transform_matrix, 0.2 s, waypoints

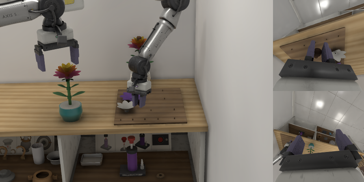R 505 -139 492, 0 0 -100, 0 -100 0, 94. L 168 335 107, 5 -8 -100, -86 -51 0, 23. Base. Camera 1715 -580 927, -80 46 -39, 52 86 -3
right matrix: 1.000 0.000 0.000 0.505 0.000 -1.000 0.000 -0.139 0.000 0.000 -1.000 0.492; gripper: 0.094
left matrix: 0.508 -0.860 0.047 0.168 -0.856 -0.510 -0.078 0.335 0.091 -0.001 -0.996 0.107; gripper: 0.023
base: 0.000 0.000 0.000

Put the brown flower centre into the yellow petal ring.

right matrix: 1.000 0.000 0.001 0.505 0.000 -1.000 0.000 -0.139 0.001 0.000 -1.000 0.492
left matrix: 0.514 -0.846 0.140 0.144 -0.817 -0.533 -0.221 0.314 0.261 0.000 -0.965 0.137; gripper: 0.000
base: 0.000 0.000 -0.001
